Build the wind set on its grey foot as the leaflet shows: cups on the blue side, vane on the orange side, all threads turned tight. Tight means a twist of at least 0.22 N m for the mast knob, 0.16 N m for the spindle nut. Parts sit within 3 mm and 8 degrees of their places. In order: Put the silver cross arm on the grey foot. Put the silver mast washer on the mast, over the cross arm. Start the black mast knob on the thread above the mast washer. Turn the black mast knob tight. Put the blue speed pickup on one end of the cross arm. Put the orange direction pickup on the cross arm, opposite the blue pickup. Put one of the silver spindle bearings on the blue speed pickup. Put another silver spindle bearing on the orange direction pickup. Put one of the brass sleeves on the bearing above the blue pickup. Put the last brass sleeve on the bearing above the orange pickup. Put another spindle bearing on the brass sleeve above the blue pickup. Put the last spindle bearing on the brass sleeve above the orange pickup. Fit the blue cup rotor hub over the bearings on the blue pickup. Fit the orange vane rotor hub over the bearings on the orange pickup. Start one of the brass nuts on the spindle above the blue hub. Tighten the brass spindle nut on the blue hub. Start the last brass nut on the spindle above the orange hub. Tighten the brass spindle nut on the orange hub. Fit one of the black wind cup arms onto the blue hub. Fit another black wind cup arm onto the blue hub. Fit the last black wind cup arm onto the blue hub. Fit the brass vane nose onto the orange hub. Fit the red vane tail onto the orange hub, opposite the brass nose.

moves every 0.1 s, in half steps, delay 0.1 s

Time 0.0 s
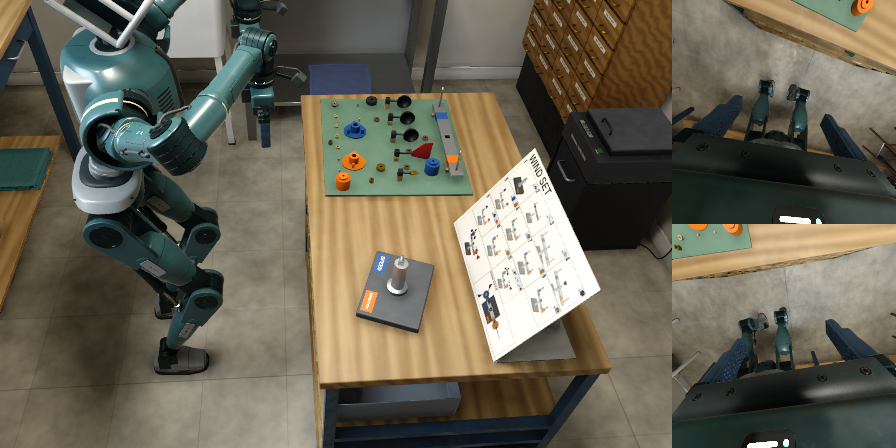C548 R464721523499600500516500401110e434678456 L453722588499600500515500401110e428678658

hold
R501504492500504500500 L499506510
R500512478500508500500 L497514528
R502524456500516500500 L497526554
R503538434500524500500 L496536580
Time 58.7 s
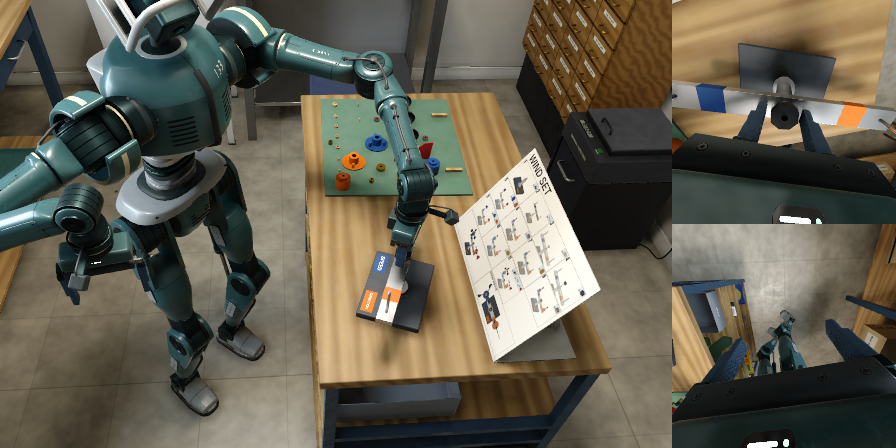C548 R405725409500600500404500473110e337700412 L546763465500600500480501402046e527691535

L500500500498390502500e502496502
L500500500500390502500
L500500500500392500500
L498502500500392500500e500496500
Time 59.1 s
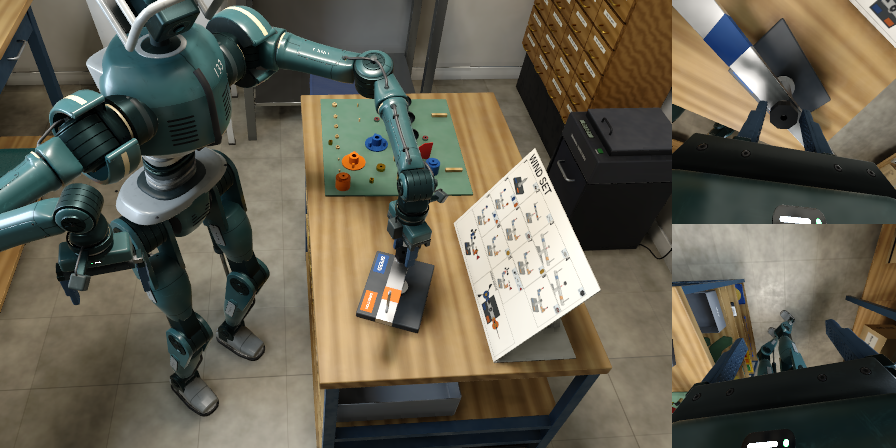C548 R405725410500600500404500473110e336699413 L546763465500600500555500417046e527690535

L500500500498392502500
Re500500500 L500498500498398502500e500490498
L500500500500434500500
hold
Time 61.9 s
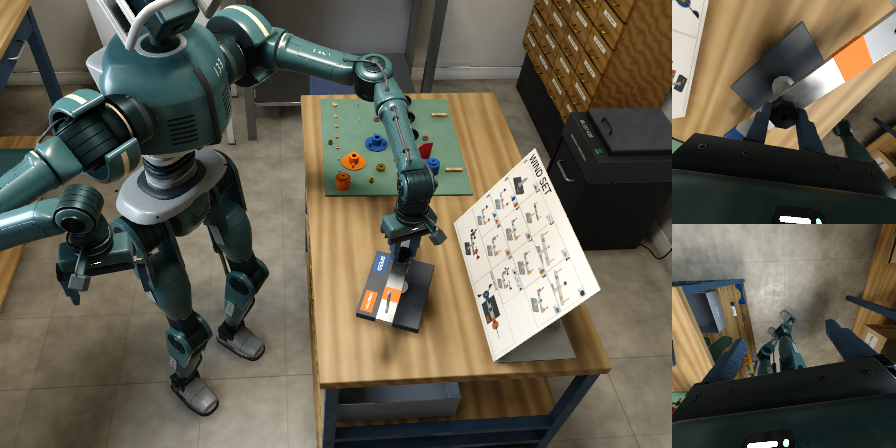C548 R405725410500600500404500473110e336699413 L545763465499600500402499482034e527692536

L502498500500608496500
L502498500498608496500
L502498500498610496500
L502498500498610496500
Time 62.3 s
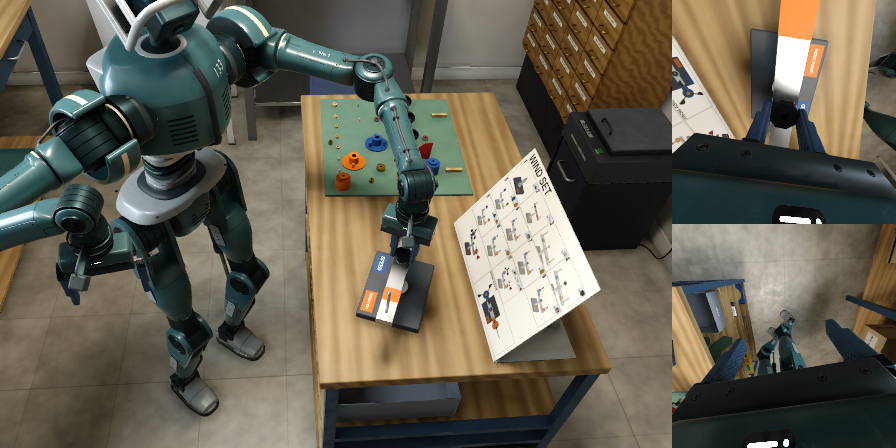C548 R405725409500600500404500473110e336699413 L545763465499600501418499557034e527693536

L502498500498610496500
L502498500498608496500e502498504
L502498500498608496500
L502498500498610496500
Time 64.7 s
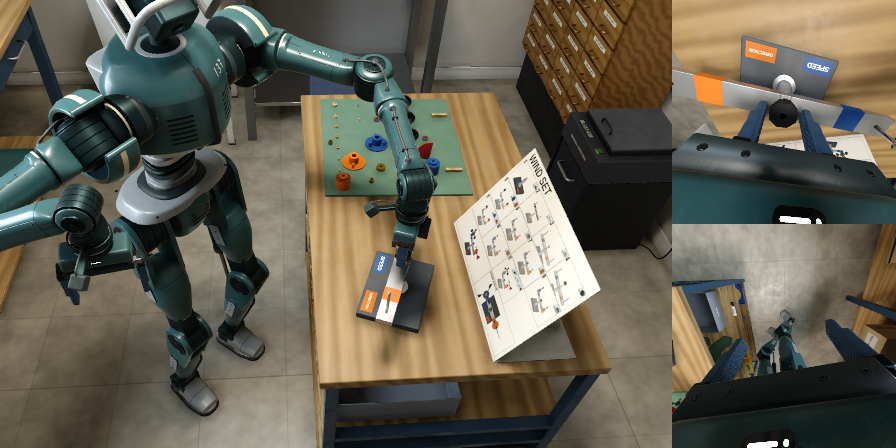C548 R405725410500600500404500473110e336699413 L545763465500600500511500599046e527693536

L500500500500390500500e500496500
Re500498500 L500498500500392500500
L500498500498392502500
L500498498498392502500
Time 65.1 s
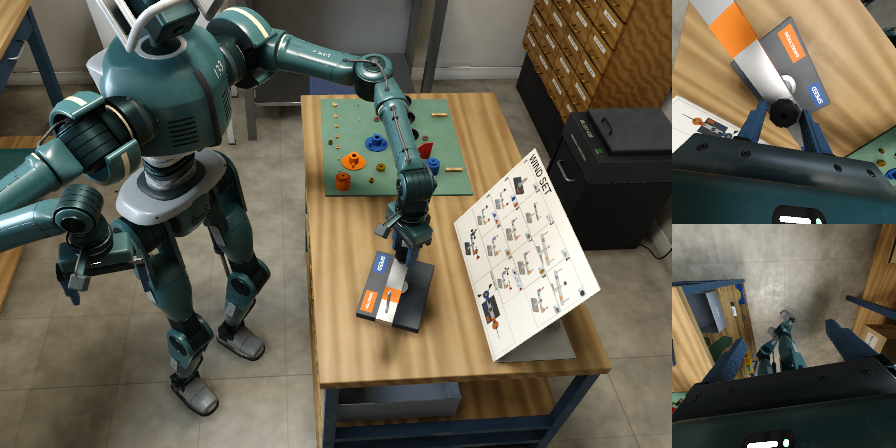C548 R405725409500600500404500473110e336699413 L545763465500600500438500578046e527692536

L500504500500392502500
L500500498500392502500e498494498
L500500500500390500500
L500498500500390500500
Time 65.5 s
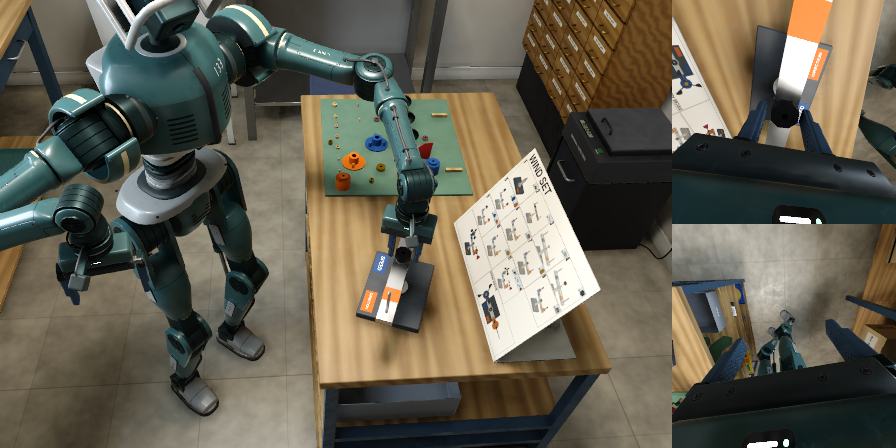C548 R405725409500600500404500473110e336698413 L546763464500600500401500511046e527692536

L498502502500392502500
L500500500498392502500e502498500
L500500500498392502500
L500498500500390502500e500490498
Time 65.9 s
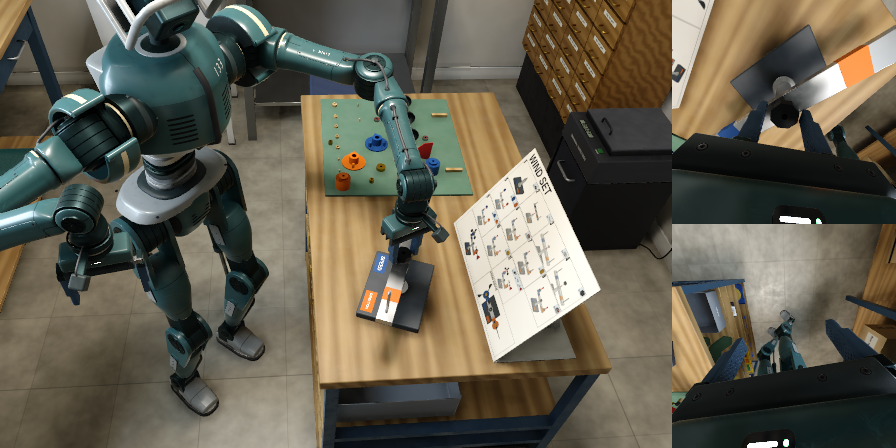C548 R405725410500600500404500473110e336700413 L545764465500600500422500438046e527692536

L500498500500390502500
L500500500500392500500
L500500500498392500500
L500500500498392502500e502494500
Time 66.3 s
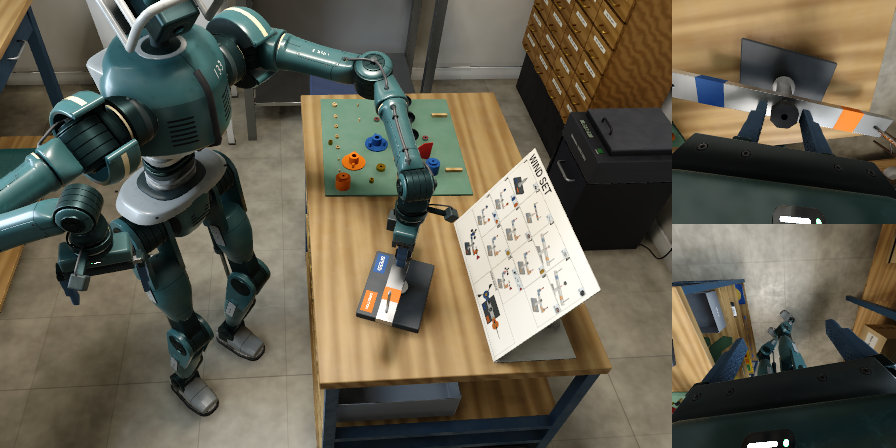C548 R405725409500600500404500473110e337700412 L545763465501600500489500401046e527691536

L500500500500390502500
L500500500500390502500
L500502500500392502500
L500500500498392500500e502494500
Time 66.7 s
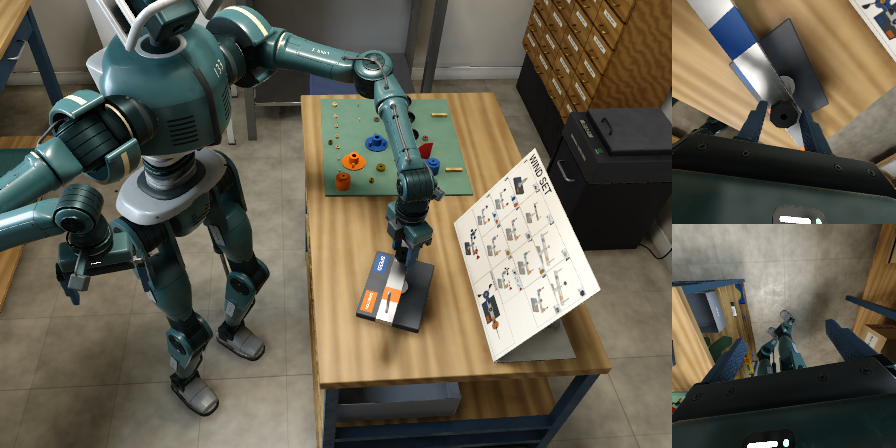C548 R405725409500600500404500473110e336699413 L545763465500600500563500422046e527691535

L500500500498392500500
Re500500500 L500500500498398500500e500490498
L500500500500434502500
hold
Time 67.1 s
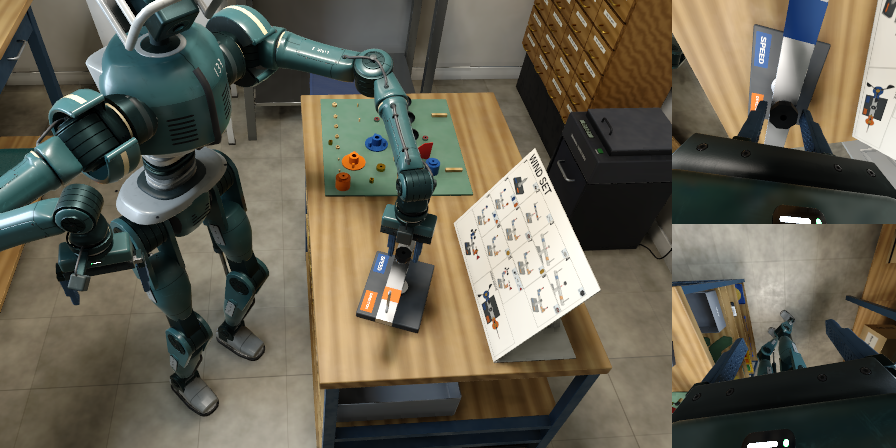C548 R405725410500600500404500473110e336699413 L545763465500600500597500477046e527689535

L500500500500496500500
hold
L500500500500500500460
L500500500500500500460
L500500500500502500460
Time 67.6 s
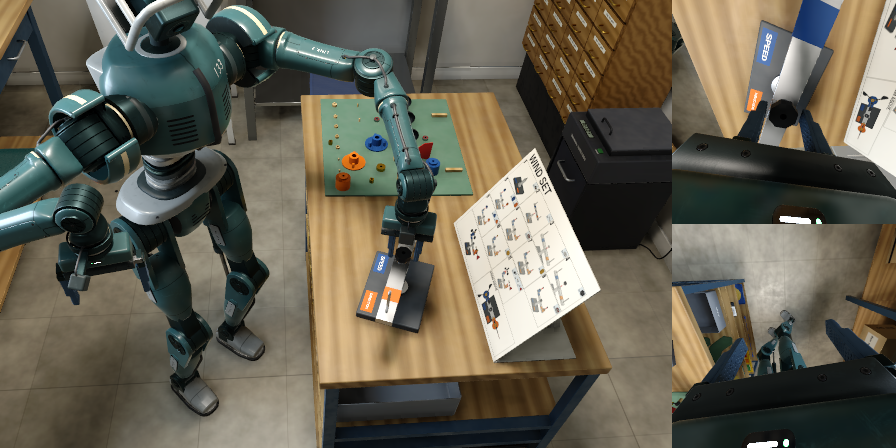C548 R405725410500600500404500473110e336699413 L545763465500600500598500480041e527689535

L500500500500502500463
L502500500500500500500
hold
L502500500500522500500
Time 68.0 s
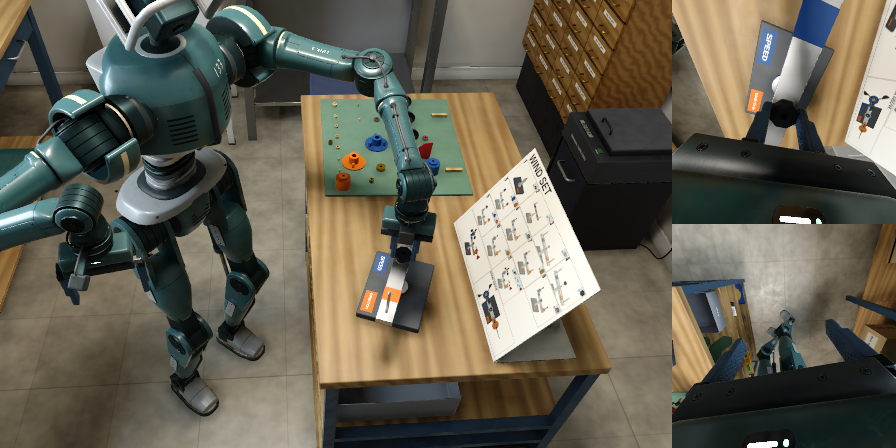C548 R405725410500600500404500473110e336699413 L545763465500600500598500479034e527689535

L502500500500564498500
L502500500500596498500
L502500500500608498500e502504500
L502500500500610498500
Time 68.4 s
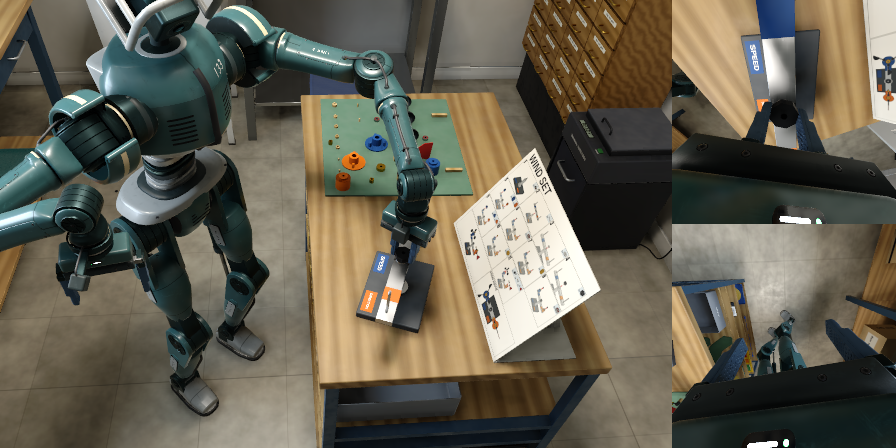C548 R405725410500600500404500473110e336699413 L545763465499600500570500428034e527690536

L502500500500610496500
L502500500500608496500e502496500
L502500500500608496500
L502500500500610496500
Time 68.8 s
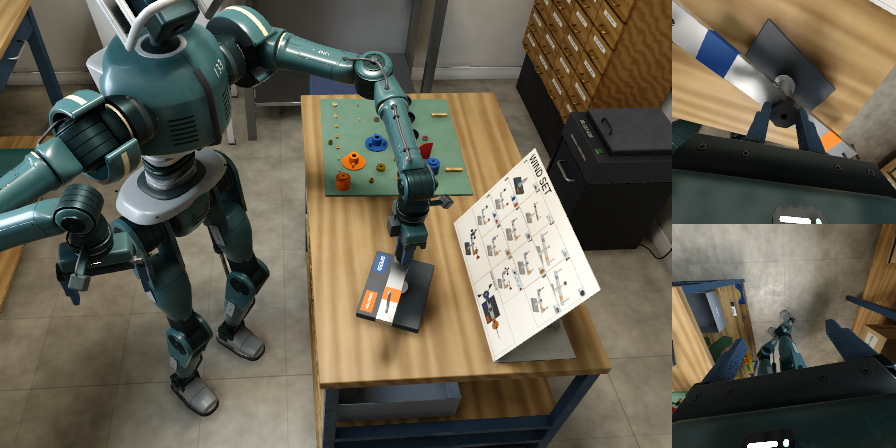C548 R405725409500600500404500473110e336699413 L545763465499600500499500400034e527691535

L502500500500610496500
L502500500498608496500e502498502
L502500500498608496500
L502500500498610496500
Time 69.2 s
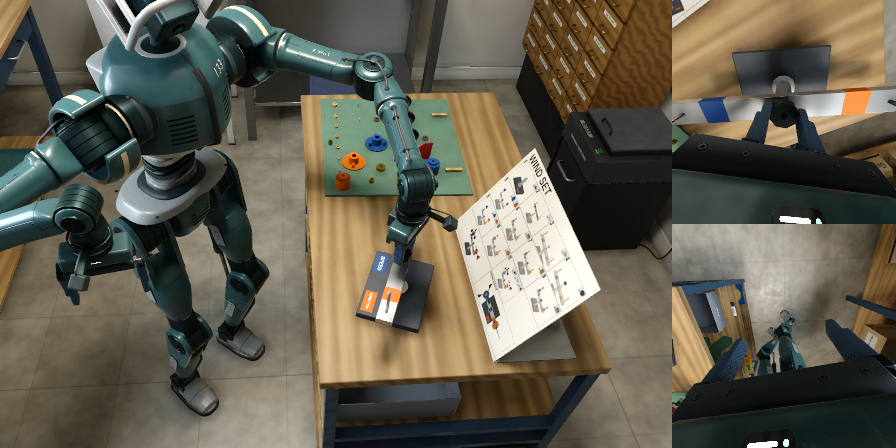C548 R405725409500600500404500473110e336699413 L545763465499600500428500430034e527692535

L502500500500610496500
L502500500500608496500e500496502
L502500502500608496500
L502500502500608496500
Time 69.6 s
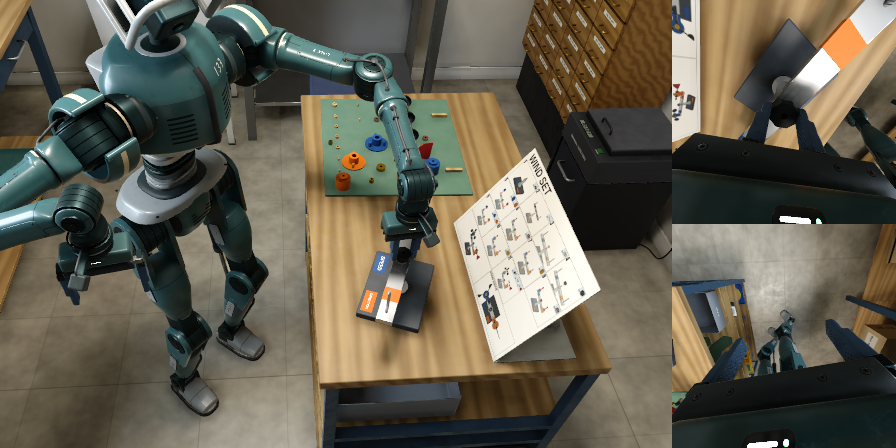C548 R405725409500600500404500473110e336698413 L545763464499600500400499501034e527692536

L502500500500610496500
L502500500500610496500
L502500500498608496500e502494504
L502500500498608496500
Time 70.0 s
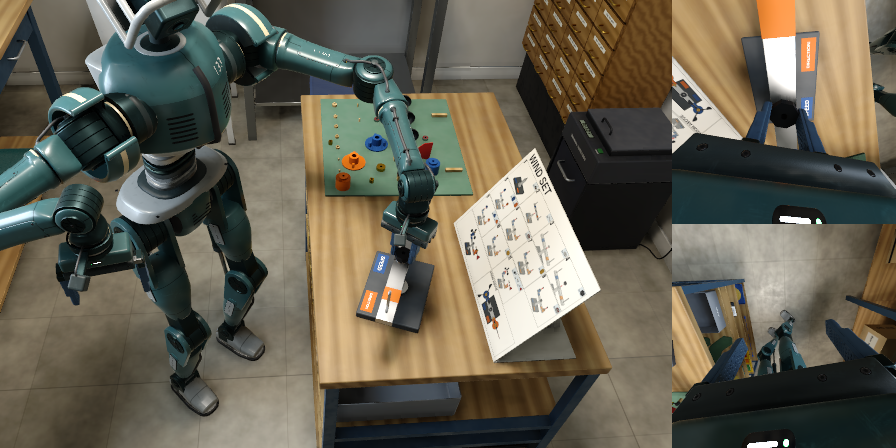C548 R405725410500600500404500473110e336699413 L545763465499600501430499572034e527693535

L502500500498610496500
L502498500498610496500
L502498500498608496500
L502498500498608496500e501494506
